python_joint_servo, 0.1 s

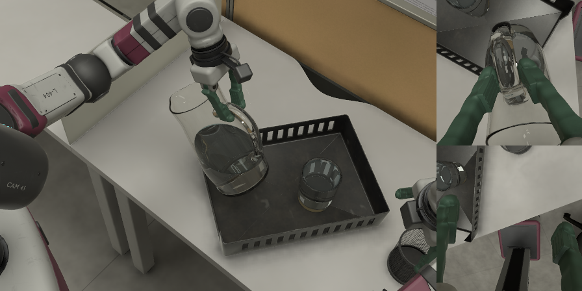R joints 73 22 46 -149 109 -149, 612 -139 328, 15 18 -97, -34 -91 -22, 100. L joints 42 39 83 -120 110 -46, 506 237 265, 16 -33 -93, -90 -45 0, 22. Torso joints 823. Camera 152 -334 1106, 28 49 -82, 88 -48 2
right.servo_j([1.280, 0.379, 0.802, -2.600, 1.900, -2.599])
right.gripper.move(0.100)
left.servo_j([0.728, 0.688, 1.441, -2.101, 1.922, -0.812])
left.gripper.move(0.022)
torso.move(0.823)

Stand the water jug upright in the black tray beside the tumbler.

right.servo_j([1.269, 0.383, 0.827, -2.594, 1.912, -2.593])
left.servo_j([0.742, 0.655, 1.448, -2.126, 1.929, -0.794])
left.gripper.move(0.000)
